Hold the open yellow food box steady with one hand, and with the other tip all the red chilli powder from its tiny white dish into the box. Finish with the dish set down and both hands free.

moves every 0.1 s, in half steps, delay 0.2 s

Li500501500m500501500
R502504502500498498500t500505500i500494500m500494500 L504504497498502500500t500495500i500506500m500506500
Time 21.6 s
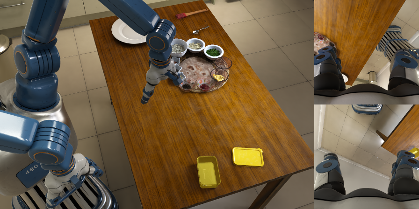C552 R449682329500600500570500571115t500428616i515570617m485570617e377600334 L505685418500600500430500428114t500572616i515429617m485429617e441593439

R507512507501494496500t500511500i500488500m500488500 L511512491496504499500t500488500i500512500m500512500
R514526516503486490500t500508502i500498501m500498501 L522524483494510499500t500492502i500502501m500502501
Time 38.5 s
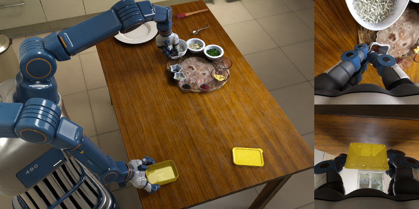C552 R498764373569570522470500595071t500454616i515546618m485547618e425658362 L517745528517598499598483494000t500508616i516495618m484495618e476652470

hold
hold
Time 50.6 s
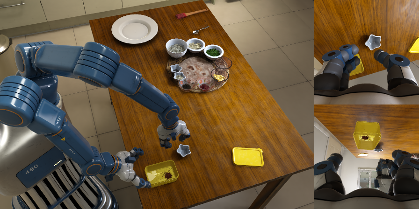C552 R489743370569570522470500595099t500438616i515560618m485560618e419635361 L520745403519598503597481517029t500526616i515475617m485474617e464631387

hold
hold
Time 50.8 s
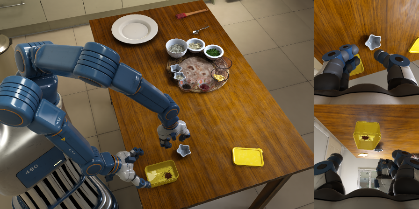C552 R489743370569570522470500595099t500438616i515560618m485560618e419635361 L520745403519598503597481517029t500526616i515475617m485474617e464631387

hold
hold
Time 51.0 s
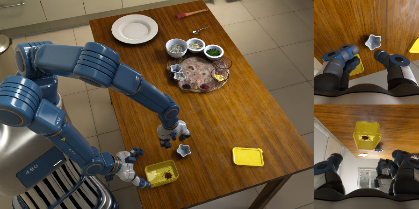C552 R489743370569570522470500595099t500438616i515560618m485560618e419635361 L520745403519598503597481517029t500526616i515475617m485474617e464631387

done
